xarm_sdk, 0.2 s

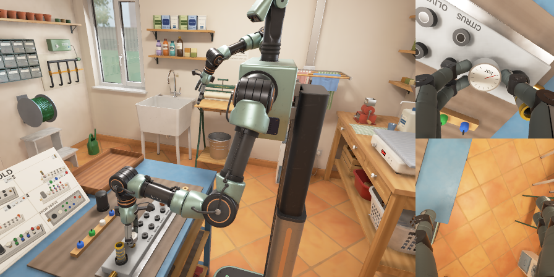R 432 -369 444, 41 -15 -90, 32 -90 29, 126, tips 0 -75 146, 12 74 147, -12 74 147. L 435 357 89, 0 0 -100, -45 90 0, 37, tips 0 28 146, 12 -25 146, -12 -26 146. Base. Camera 14 901 745, 25 -89 -39, -96 -28 3
right.set_servo_cartesian([432.0, -369.3, 443.9, 161.9, -18.6, 25.7])
right.set_gripper_position(850)
right.move_thumb(0.0, -74.9, 145.6)
right.move_index(11.5, 73.6, 146.7)
right.move_middle(-11.5, 73.6, 146.7)
left.set_servo_cartesian([434.7, 357.2, 88.8, -179.9, 0.0, -153.5])
left.set_gripper_position(247)
left.move_thumb(0.0, 28.4, 145.7)
left.move_index(11.5, -24.7, 146.4)
left.move_middle(-11.5, -26.1, 146.1)
base.move(0.0, 0.0, 0.0)

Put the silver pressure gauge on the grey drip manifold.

right.set_servo_cartesian([433.3, -368.9, 443.6, 161.9, -18.6, 25.7])
left.set_servo_cartesian([436.4, 357.4, 87.7, -179.9, -0.1, -127.7])
left.set_gripper_position(274)
left.move_thumb(0.0, 29.6, 145.7)
left.move_index(11.5, -26.4, 146.3)
left.move_middle(-11.5, -28.0, 146.1)
base.move(0.1, 0.0, 0.0)
